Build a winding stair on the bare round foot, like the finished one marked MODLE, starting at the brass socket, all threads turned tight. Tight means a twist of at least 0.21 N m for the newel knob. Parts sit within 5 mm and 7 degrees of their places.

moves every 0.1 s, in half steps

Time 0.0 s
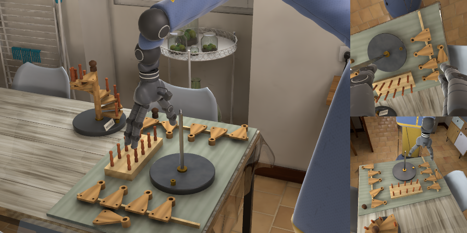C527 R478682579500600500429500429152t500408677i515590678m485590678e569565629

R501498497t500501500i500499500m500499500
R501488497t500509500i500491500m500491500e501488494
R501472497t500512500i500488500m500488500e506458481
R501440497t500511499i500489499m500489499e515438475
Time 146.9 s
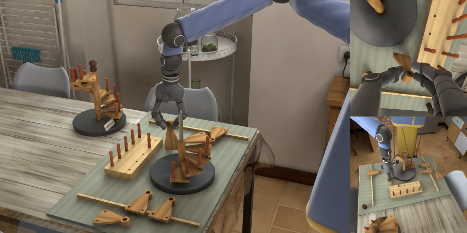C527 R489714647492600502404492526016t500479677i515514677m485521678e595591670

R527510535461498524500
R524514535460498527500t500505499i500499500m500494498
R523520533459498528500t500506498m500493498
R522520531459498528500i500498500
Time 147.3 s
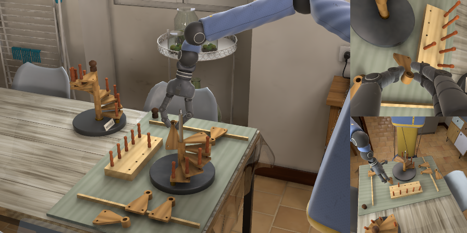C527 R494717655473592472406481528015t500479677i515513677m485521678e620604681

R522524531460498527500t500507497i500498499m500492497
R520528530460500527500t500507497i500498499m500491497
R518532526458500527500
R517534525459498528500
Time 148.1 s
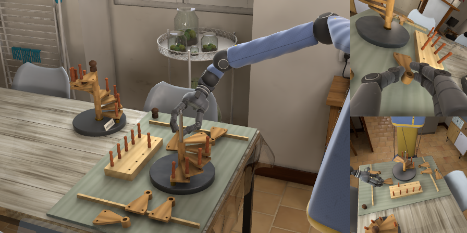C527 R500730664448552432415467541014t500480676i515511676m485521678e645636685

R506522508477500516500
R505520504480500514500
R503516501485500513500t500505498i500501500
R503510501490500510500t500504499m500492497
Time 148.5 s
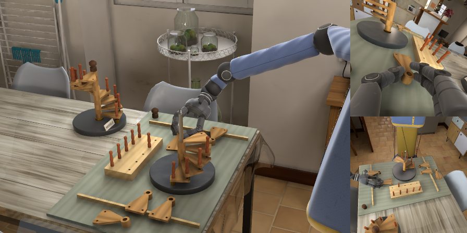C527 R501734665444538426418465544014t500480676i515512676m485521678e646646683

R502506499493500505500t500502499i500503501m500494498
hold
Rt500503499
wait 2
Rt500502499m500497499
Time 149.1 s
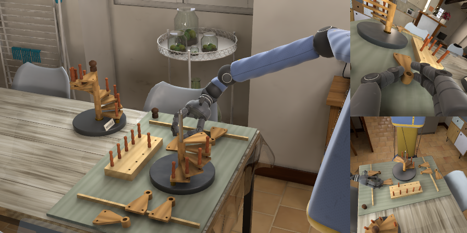C527 R501734665444535425418465545016t500479677i515514677m485521678e646649683

Rt500500499m500500501
Rt500498500i500502500m500502500
Rt500497500i500503500m500503500
Rt500496500i500504500m500504499
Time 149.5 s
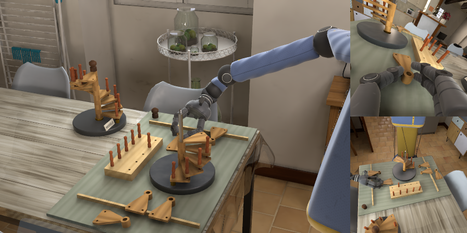C527 R501734665444535425418465545020t500477676i515515677m485522678e646649683

Rt500492500i500511500m500507499
Rt500486500i500519501m500514500
Rt500489500i500517501m500511500
hold
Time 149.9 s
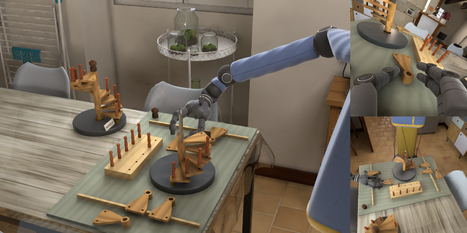C527 R501734665444535425418465545046t500464677i515531678m485534678e646649683

hold
Ri500502500
hold
R501490497
R501478497
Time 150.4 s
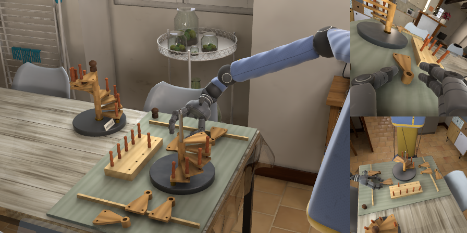C527 R501734665444535425418465545051t500462676i515536678m485536678e647649683

R502464499
R501454497502500499500
R501452497510502493500
R499460496526506485500
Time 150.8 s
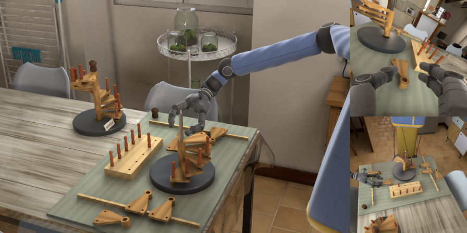C527 R501726665444538427418465545051t500462676i515536678m485536678e649644684

R500468490539508476500e501416512
R505478482549510469500e491408511
R506486481554510465500e472412509
R505496479554510463500e451422502
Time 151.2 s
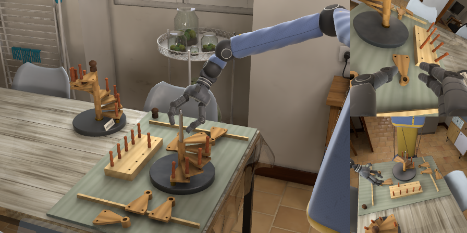C527 R502723663450569448414469541051t500462676i515536678m485536678e649626686

R500504478556510461500e423426494
R496508476555510460500e397430488
R492508478553510461500e376436478
R488504479553510461500e356446468
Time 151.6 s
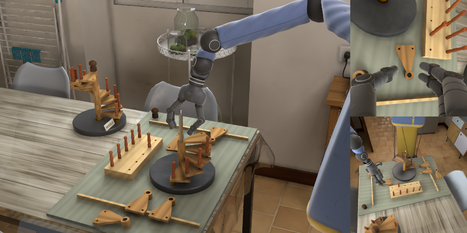C527 R502726660470593481410478538051t500462676i515536678m485536678e632612684

R484504480550510463500e344464457
R482502481547510463500e339468446
R480500485542510466500e342462436
R481502486533508475500e364464436
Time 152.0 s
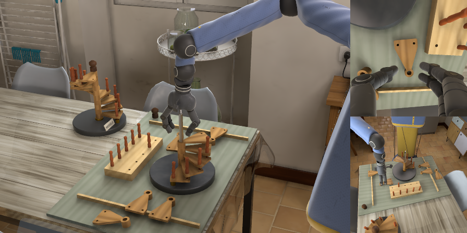C527 R499727659493599513408489539051t500462676i515536678m485536678e602604675

R486504490524506481500e402476449
R495506493514504488500e437488465
R498506497e464492479
R499502498503500498500e479494488
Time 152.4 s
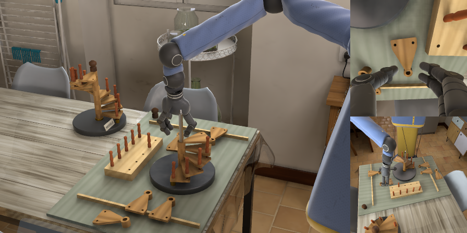C527 R498728658502597524409492540051t500462676i515536678m485536678e588599668

hold
hold
hold
hold
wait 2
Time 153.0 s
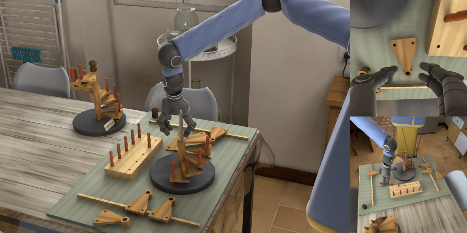C527 R497729658503597525409493540051t500462676i515536678m485536678e587598667

R503508498500498500500
R506518498501494497500
R506524498
R501522497
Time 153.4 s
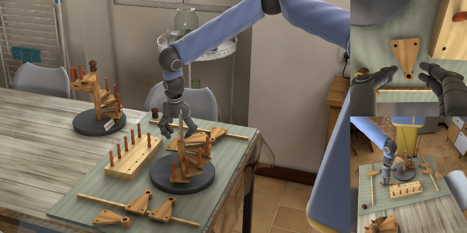C527 R498733658504597525408494538051t500462676i515536678m485536678e586600667

R501516497
R501510497
R501506497
hold
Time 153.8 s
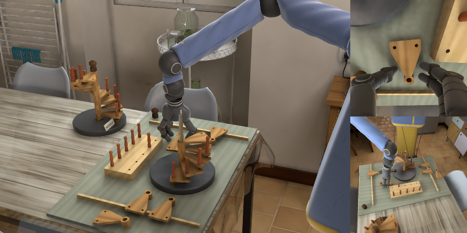C527 R498736658504597525408494538051t500462676i515536678m485536678e586602667

R501500497
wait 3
R501496497t500499500
hold
hold
Rt500504500i500496500m500496500
Rt500512500i500488500m500488500
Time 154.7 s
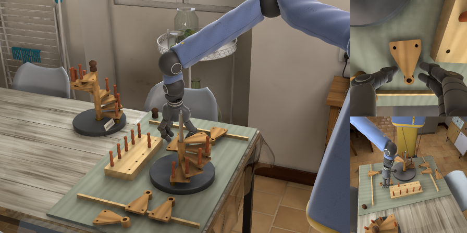C527 R498736658504597525408494538048t500464676i515534678m485534678e586603667

hold
Rt500512500i500488500m500488500
Rt500508500m500488500
R501496497t500501500i500499500m500501500
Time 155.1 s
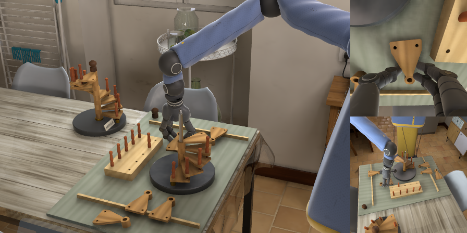C527 R498735658504597525408494538029t500473678i515526679m485522679e586603667

Rt500504498i500497498m500501499
Rt500506497i500495497m500500498
R502494499i500495498m500498499
R501482497t500506498i500493498m500496499
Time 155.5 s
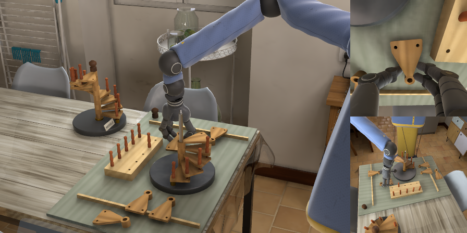C527 R498735658504597525408494538029t500474676i515527678m485524677e586603667

R499466496501498502500
R501444487500488500500e514466503
R503426476498476501500t500505499i500493499m500498500e518452502
R502422467497458499500e528448505
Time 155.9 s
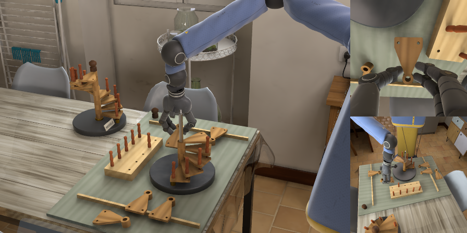C527 R498723655499597525404493526025t500476676i515524678m485522677e589595668

R503430462497442499500t500505499m500498500e536454509
R501438463496434498500t500505499i500495499m500497499e540460512
R499444464496430498500t500504499m500496499e540466512
R499450464495430496500t500505499i500496499m500494498e540472512
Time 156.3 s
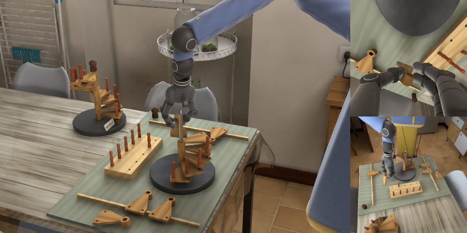C527 R498711648489597520403494478017t500480675i515519677m485520677e597585669

R497450463493430497500m500494499e535472508
R496448462496430498500e533470506
R496450462496430498500t500503499i500498500m500495499e527472504
R496452459495430496500t500503499i500498500
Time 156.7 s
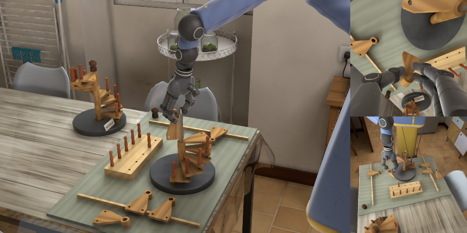C527 R497701640483598510426495433013t500482675i515516676m485518677e603578670

R496450462497432495500
R493452461498432497500t500504499
R492452460498430497500i500499500m500495499e502470489
R493452458499430496500e496464483
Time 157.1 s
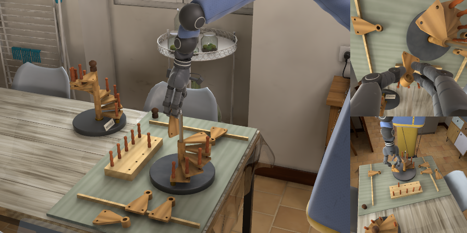C527 R496692632483599500468495405011t500482675i515515676m485518677e605572669

R492452457499430496500i500499500e489464481
R491452458499430496500i500499500m500494498e482468478
R491454458499430496500e480464475
R491454458501430494500
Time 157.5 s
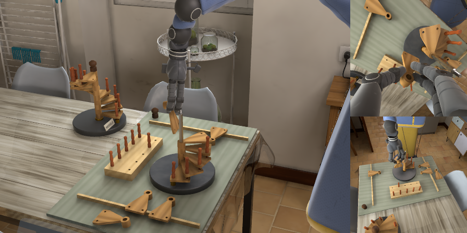C527 R494683623488599493518495402011t500482675i515514676m485518677e603563664

R489454456501430494500m500494498
R488452455502430496500
R489450452502432496500
R488448450502444496500e468452454
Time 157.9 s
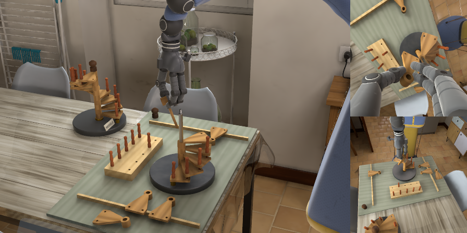C527 R491673614495599490563496422011t500482675i515514676m485518677e596554656

R488450450502458496500
R489458456502474499500
R493470468500488500500
R496482481500494500500t500501500i500501501m500495499
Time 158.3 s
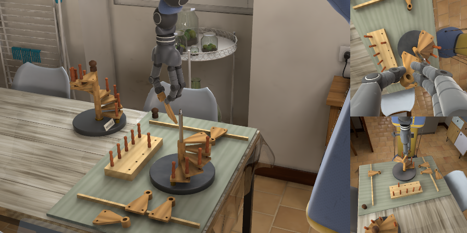C527 R489666607497600491574496433011t500482675i515514676m485518677e592546649

R499488488t500499501i500503501m500497499
hold
Rt500501500i500501500
hold
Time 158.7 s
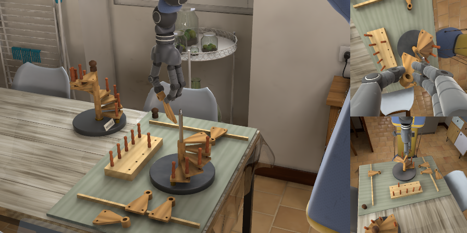C527 R489665606498600491575496434014t500481676i515516677m485517677e591545648

hold
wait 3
R496500505500502500500
R492506517500506500500
R493520536500522500500
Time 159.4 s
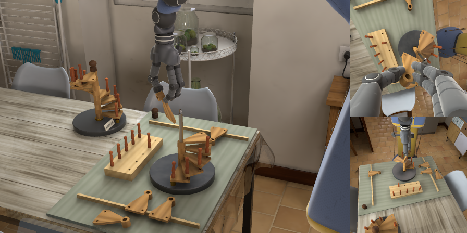C527 R488666609497600491573496432013t500481676i515516677m485517677e591546648

R496532547500540500500
R503538547500554500500e514540534
R508538540501564502500t500503499e517540535
R513534533501568502500t500504499i500499500m500496499e519542535
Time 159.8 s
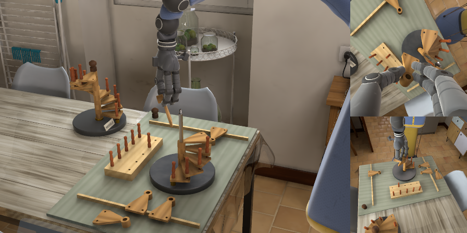C527 R489674619494600492539495408013t500481676i515516677m485517677e594554655

R515534529501568502500t500505499i500498500e517546535
R516536530500568500500t500505498m500495498e514544531
R516536530500568500500t500505498i500498499m500494498e514540527
R515536529500568500500i500498499m500493498
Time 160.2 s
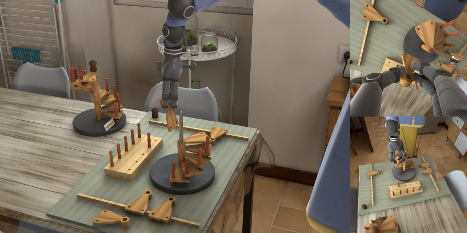C527 R492683626491600496490495401011t500483676i515514676m485518677e598562661

R516536528503568501500t500505498i500498499m500492498
R515536526503568501500
R514538527500568500500e506538520
R512540528500568500500e501538516
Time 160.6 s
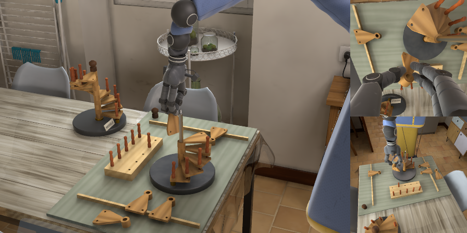C527 R495691632490600501443495418010t500483676i515512676m485517678e600570666

R509540528500568500500e500536514
R510540525500568500500
R508540526503568501500
R505544525503566501500
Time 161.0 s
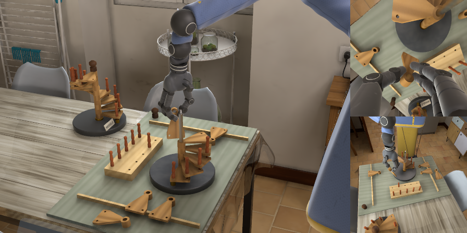C527 R497699638492600505414496449010t500483676i515512676m485517678e600578668

R501548523501564502500e486544507
R499554523500554500500e485544506
R498554518500538500500e483544504
R500548510501520502500e488538503
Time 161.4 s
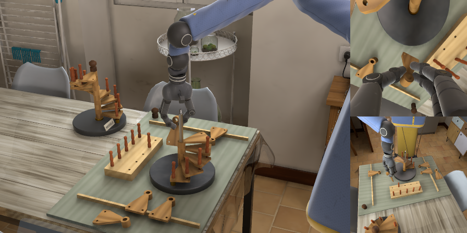C527 R497711643495600507401496485010t500483676i515512676m485517678e597586669

R499534503
R501520497t500504499
R501508497t500502500i500502501m500494498
R501506497t500501500m500495498
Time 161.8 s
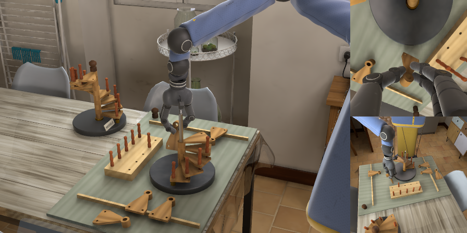C527 R497716644494599508401495489011t500482676i515513676m485517678e596590670

R501508497500500500500
R501506502493500500500m500496499
R504504509485500503500
R507504524473498506500
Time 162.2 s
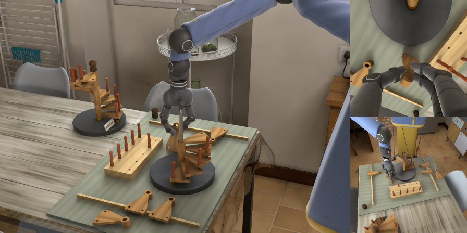C527 R497718645494600503401494489012t500481677i515514677m485517678e599592672

R509508535460498508500
R511512541451498510500
R509518542447498512500t500503499m500495498e573568535
R508522540447498515500t500504499i500499500m500494498e559570525
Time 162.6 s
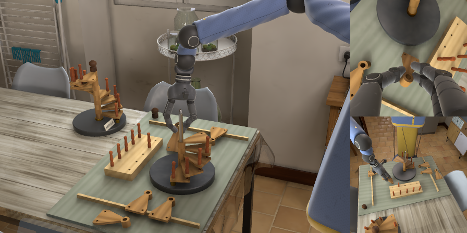C527 R499721652487595472402484491012t500481676i515514677m485517678e614603679

R507526539446498513500e541578521
R507530534446498513500t500506498i500498499m500493497e521582510
R507532532446500513500i500498499e506580505
R508534529449500513500
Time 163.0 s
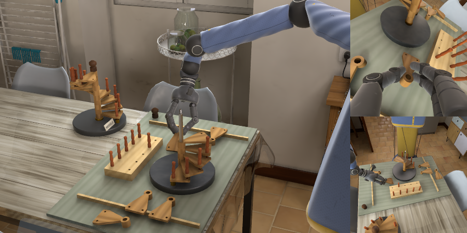C527 R500727659479574436404472499010t500482676i515512676m485517678e619618682

R506534523451500514500t500506498i500498500m500492498
R503532515459500511500
R501522509470500509500
R501514504477498506500t500505498i500501500
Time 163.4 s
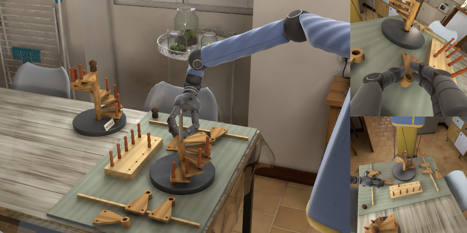C527 R501733663475552419406466507009t500483676i515511676m485517678e616631680

R501510502483500504500t500506498i500500499
R502504499t500503499i500502501m500493498
Rt500502499i500503501m500495498
R501496497
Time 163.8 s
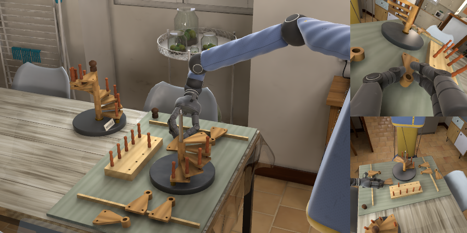C527 R501734663474547416407465509011t500482677i515513677m485517678e614635679

R501498497500500500500
Rt500503499
hold
Rt500502499m500496498
Rt500501500m500499500
